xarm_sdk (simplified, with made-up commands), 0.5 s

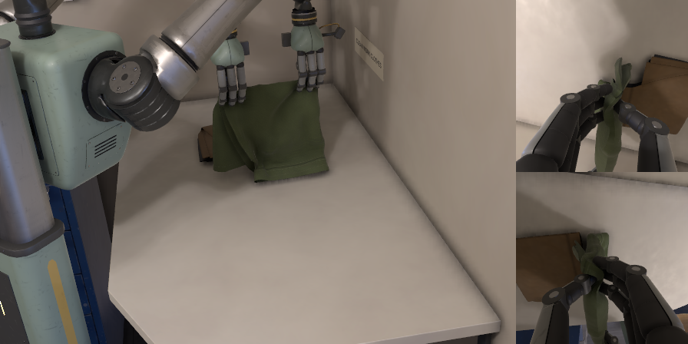R 594 -263 227, -9 -8 -99, -63 -77 11, 3, tips 0 -15 143, 23 -4 143, 0 6 147, -23 -3 145. L 443 -141 225, -9 -8 -99, 64 76 -12, 6, tips 0 23 143, 23 5 144, 0 -1 147, -23 4 144. Base. Camera -703 -1069 815, 70 53 -47, 57 -82 -8
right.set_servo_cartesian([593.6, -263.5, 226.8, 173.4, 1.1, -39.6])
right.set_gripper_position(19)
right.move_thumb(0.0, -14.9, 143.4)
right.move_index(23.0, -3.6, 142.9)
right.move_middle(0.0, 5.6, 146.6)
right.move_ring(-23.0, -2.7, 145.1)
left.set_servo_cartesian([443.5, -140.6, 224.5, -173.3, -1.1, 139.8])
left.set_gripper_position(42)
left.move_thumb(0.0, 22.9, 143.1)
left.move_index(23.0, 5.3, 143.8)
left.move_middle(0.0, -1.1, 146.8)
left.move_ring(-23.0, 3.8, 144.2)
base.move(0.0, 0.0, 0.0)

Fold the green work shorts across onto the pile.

right.set_servo_cartesian([615.3, -238.5, 196.9, 170.9, 1.1, -39.6])
right.set_gripper_position(0)
right.move_thumb(0.0, 3.6, 134.4)
right.move_index(23.0, -7.6, 140.9)
right.move_middle(0.0, -7.3, 140.7)
right.move_ring(-23.0, -11.8, 140.1)
left.set_servo_cartesian([464.3, -114.8, 194.0, -170.7, -1.4, 139.7])
left.set_gripper_position(0)
left.move_thumb(0.0, 5.0, 136.1)
left.move_index(23.0, 11.3, 140.2)
left.move_middle(0.0, 12.1, 140.4)
left.move_ring(-23.0, 10.6, 140.5)
